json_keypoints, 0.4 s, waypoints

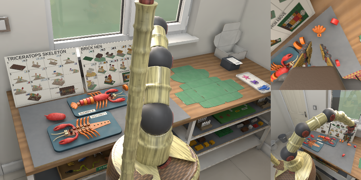R 576 -504 104, 0 1 -100, -76 -65 -1, 32. Base. Camera -407 604 1000, 56 -61 -56, -69 -72 9
{"arm": {"points": [576.6, -505.9, 223.9, 595.9, -487.5, 104.0, 556.5, -521.5, 103.7]}, "base": [0.0, 0.0, 0.000]}

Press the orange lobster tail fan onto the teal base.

{"arm": {"points": [580.0, -538.5, 183.9, 599.3, -521.3, 63.9, 560.2, -555.5, 63.9]}, "base": [0.2, 0.1, 0.000]}
